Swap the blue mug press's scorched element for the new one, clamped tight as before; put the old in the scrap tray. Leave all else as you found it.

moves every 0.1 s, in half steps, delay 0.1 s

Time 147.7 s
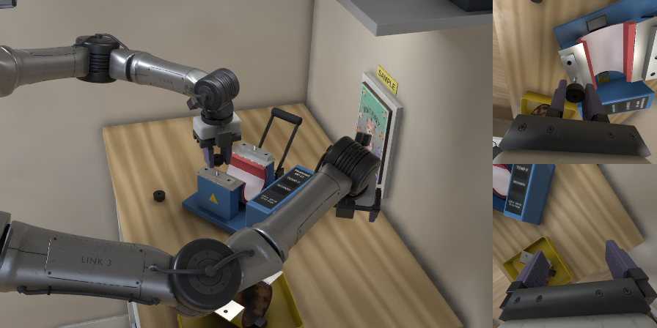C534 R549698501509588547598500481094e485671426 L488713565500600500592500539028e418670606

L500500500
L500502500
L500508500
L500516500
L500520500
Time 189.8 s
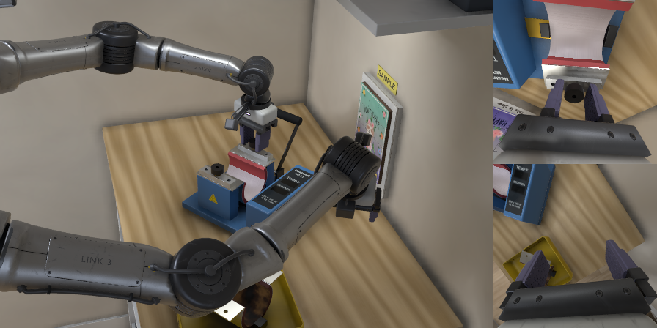C534 R550697501509588547598500481094e485671426 L510719592500600500429500570037e429660601

L500498500500386500500
L500500500500386500500e498496501
L500500500500384500500
L500500500500386500500
L500500500500386500500
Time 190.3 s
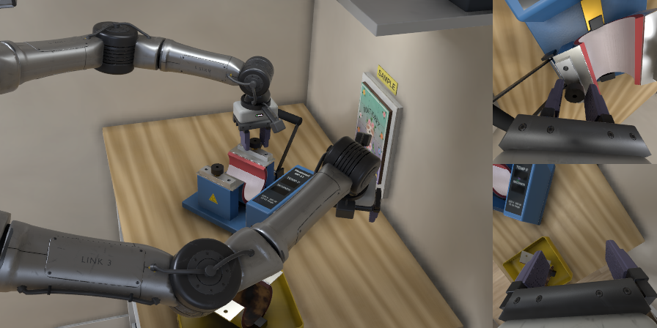C534 R550698501509588547598500481094e485671426 L509719592500600500409500459037e429660601

L500500500500386500500
L500500500500386500500
L500500500500386500500
L500500500500384500500
L500500500500384500500
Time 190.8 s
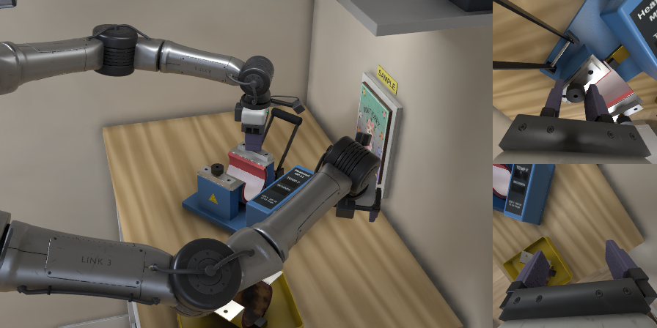C534 R550697501509588547598500481094e485671426 L510719592500600500483500401037e429662600

L500500500500386500500
L500500500500386500500
L500500500500386500500
L500500500500386500500
L500500500500386500500
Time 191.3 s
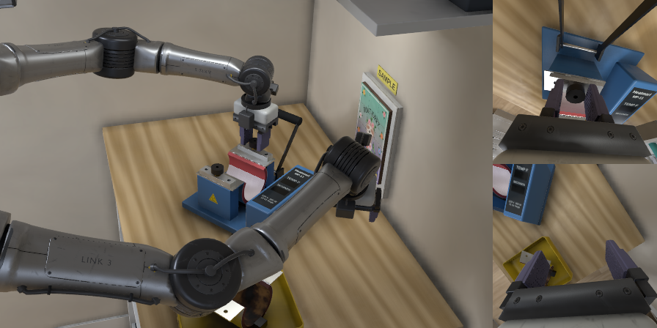C534 R550697501509588547598500481094e485671426 L510719592500600500586500449037e429663600

L500500500500386500500
L500500500500386500500
L500500500500386500500
L500502500500392500463
L500500500500434500500
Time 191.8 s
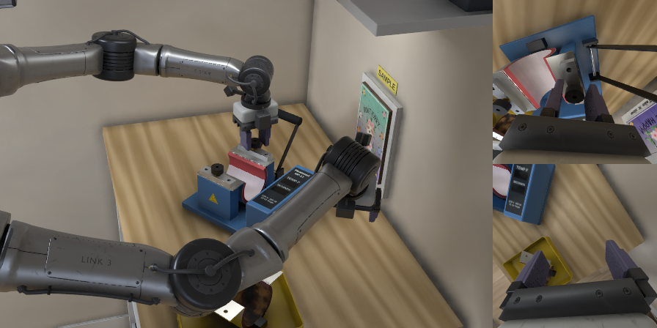C534 R550697501509588547598500481094e485671426 L510719592500600500585500553037e428665600

L500500500500478500500
hold
hold
hold
L500500500500508500500e501492502
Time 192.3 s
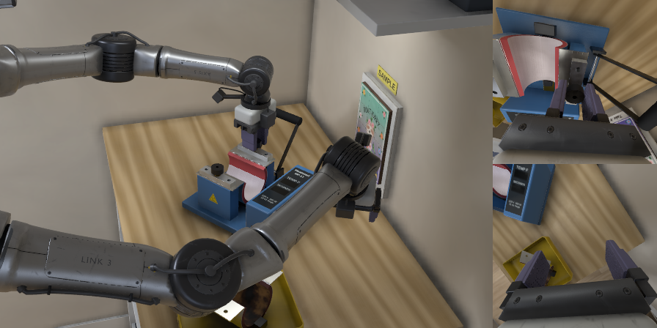C534 R549698501509588547598500481094e485671426 L509719592500600500566500575028e428666600

L500500500500548500500
L500500500500592500500
L500500500500610500500
L500500500500614500500
L500500500501614502500
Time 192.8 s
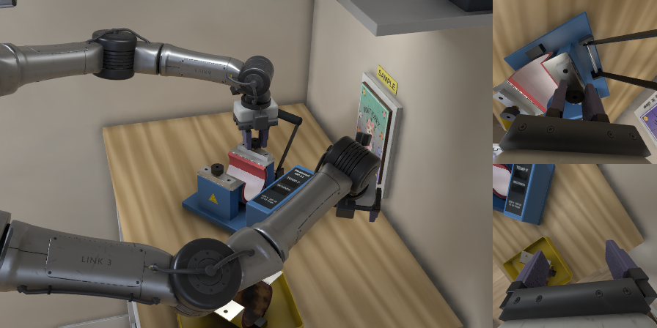C534 R550697501509588547598500481094e485671426 L510719592500600500599500517028e429664600

L500500500501614502500
L497500499500614500500
L497500499500616500500
L497500499501616502500
L497500499500614500500
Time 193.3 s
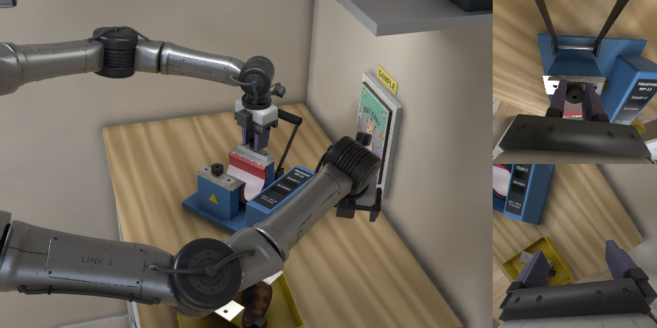C534 R550697501509588547598500481094e485671426 L510719592500600500569500427028e429663600

L498500501500614500500
L497500502500614500500
L497500502500614500500
L497500502500616500500
L497500502500614500500
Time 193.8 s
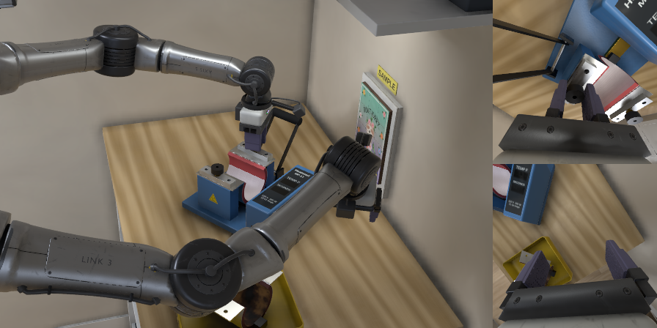C534 R550697501509588547598500481094e485671426 L510719592500600500457500410028e429662600

L498500504502614499500
L498500504500614500500
L498500504500614500500
L498500504502614499500
L499500506500614500500
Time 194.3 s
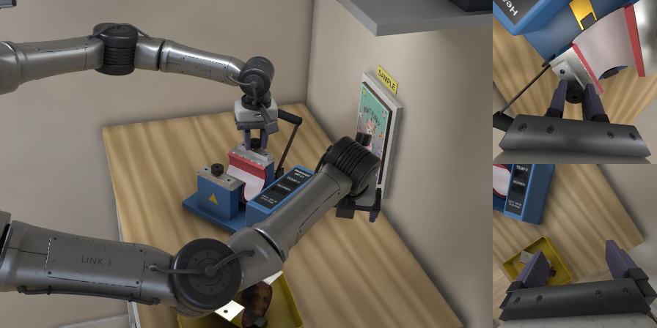C534 R550697501509588547598500481094e485671426 L510719592500600500400500497028e429661600

L500500504500614500500
L500500504500614500500
L500500504500614500500
L500500504499606498500
L500500504500566500500
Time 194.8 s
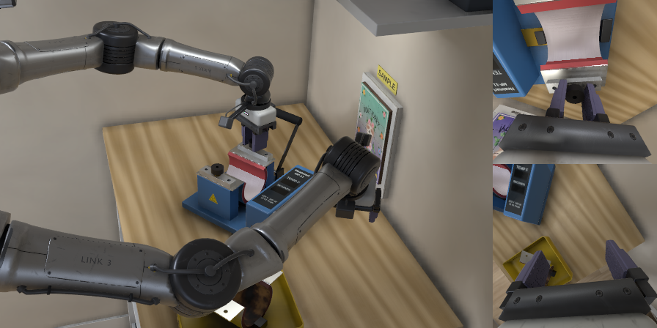C534 R549698501509588547598500481094e485671426 L509719592500600500450500587028e429660600

L502500503500524500500
hold
hold
L502500503500498500510
L502500503500498500509
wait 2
